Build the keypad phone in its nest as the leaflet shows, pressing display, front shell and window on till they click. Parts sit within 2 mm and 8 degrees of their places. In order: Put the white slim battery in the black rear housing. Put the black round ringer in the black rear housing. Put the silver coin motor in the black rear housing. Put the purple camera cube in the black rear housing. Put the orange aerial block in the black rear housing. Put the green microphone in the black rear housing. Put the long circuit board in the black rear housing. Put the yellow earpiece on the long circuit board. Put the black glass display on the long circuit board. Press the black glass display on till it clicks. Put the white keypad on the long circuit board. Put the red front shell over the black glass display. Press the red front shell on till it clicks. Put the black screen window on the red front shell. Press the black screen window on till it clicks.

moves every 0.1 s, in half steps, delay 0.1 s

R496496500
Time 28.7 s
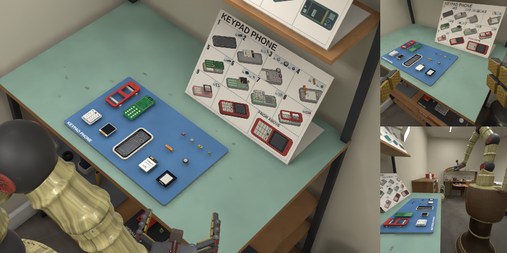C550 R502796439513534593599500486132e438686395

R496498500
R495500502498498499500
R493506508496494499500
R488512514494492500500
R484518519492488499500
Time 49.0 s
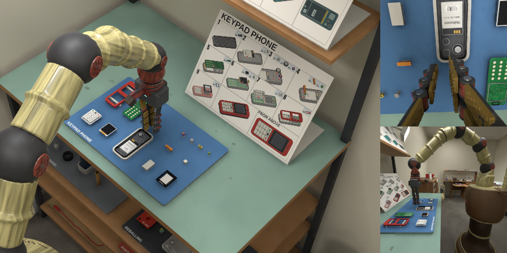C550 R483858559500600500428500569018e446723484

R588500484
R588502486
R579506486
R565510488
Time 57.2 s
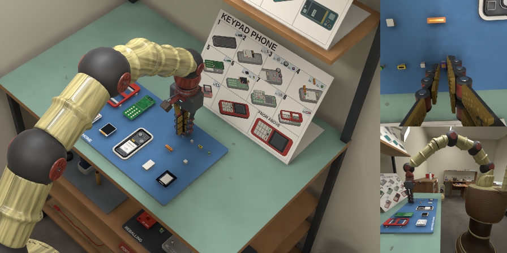C550 R505864561500600501428499569012e458734486

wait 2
R499490497
R497482497
R483472495
R460466492
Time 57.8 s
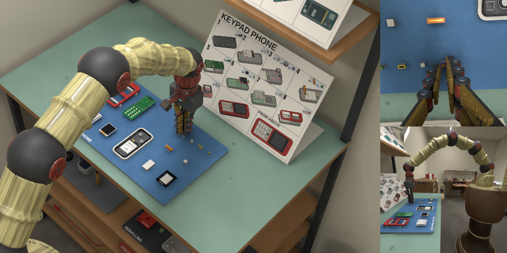C550 R505863561500600501428499569009e458733486

R429470489
R408480487
R400496486497500501500
R410508488
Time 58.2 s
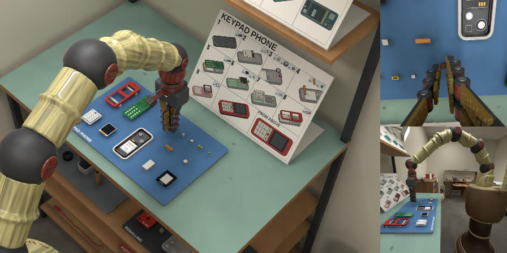C550 R495858560500600502428499569009e450725484

R435518491
R461524491
R484516496
R493510495
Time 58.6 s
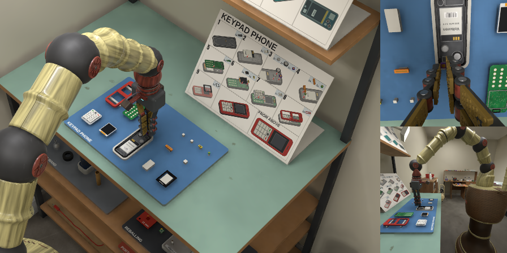C550 R479861558500600500428500569009e444723485

hold
hold
hold
hold
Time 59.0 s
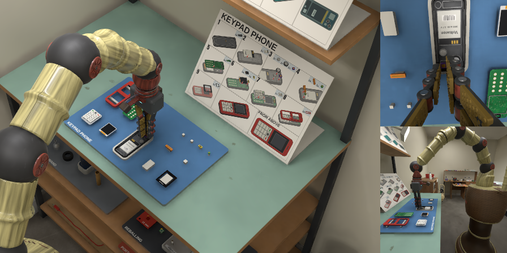C550 R477863558500600500428500569009e444724485

R501498498
R501500498502500501505
hold
hold
hold
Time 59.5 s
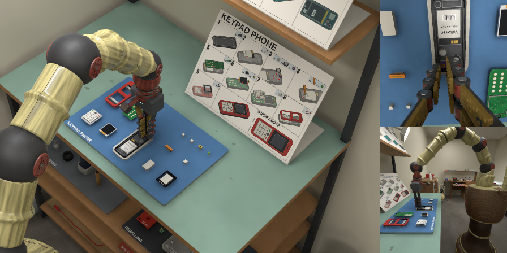C550 R477864558499600501428499569009e444724485

hold
hold
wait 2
R499490497
R501482496500500500520
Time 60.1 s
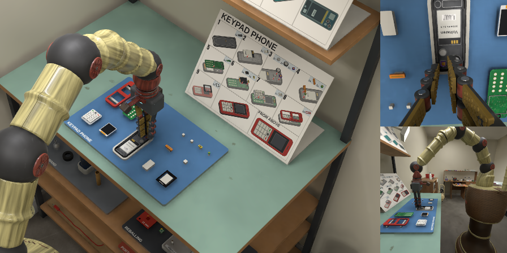C550 R477864558499600501428499569014e444724485

R511470489
R525466480
R546472467
R562482458
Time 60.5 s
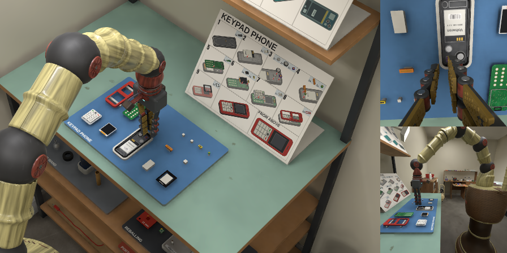C550 R480859556500600501428499569017e444721483

R565496457
R556506462
R536514474
R519514484
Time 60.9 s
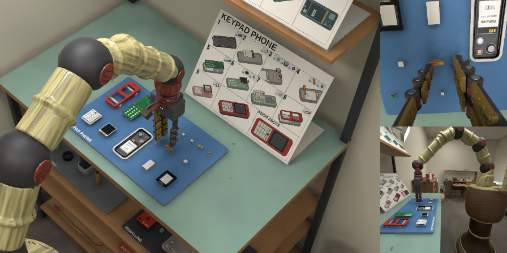C550 R493859548499600501428499569034e450721479

R507508492
hold
hold
R499496497
R499498497
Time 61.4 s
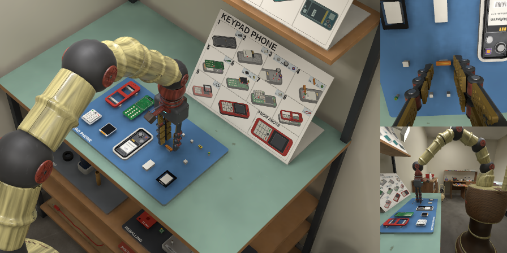C550 R494861547499600501428499569034e452722479

R501502498
R501508498
R501510498
R501508498
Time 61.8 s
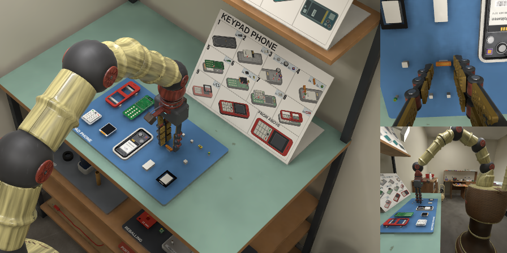C550 R495862547499600501428499569034e452723479

R501502498501500498500
R500498496
hold
R499496497500500500490
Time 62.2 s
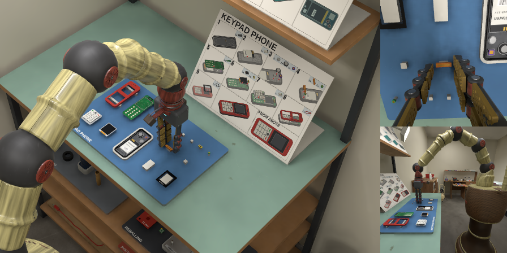C550 R495864547500600501428500569034e453723479

hold
hold
hold
hold
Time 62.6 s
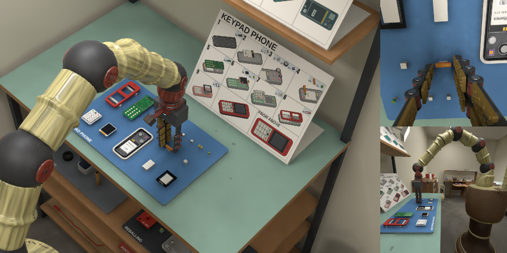C550 R495864547500600501428500569034e453724480

hold
hold
R500496496500500500497
hold
hold
R501496498
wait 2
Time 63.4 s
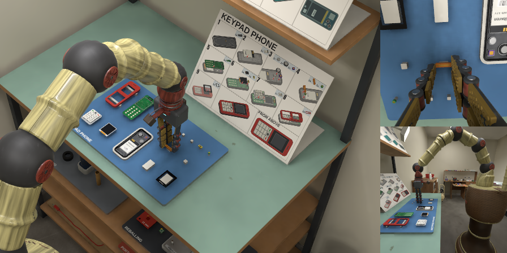C550 R495864547500600501428500569026e453723480

R499492497
R497484497
R483474495
R464468494
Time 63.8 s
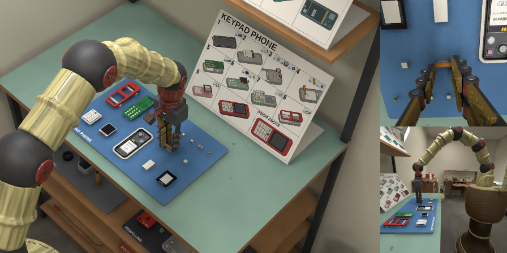C550 R494862547500600501428500569025e452723479

R437470492
R415478492
R400490490
R399498489
